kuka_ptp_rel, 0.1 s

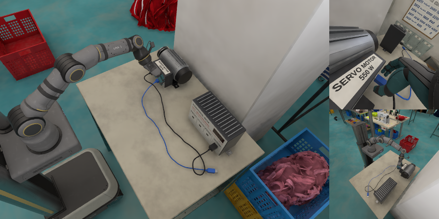R joints -6 52 6 56 -48 71 118, 649 -25 58, 25 -1 -97, 3 -100 2, 37, tips 12 14 104, 17 64 105, 4 64 105. Torso joints 494. Base. Camera 227 -634 925, 33 43 -84, 82 -57 3

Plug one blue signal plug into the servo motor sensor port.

PTP_REL {A1 0.52, A2 -4.61, A3 0.90, A4 5.75, A5 -0.52, A6 -0.35, A7 1.29}
GRIP(37.1)
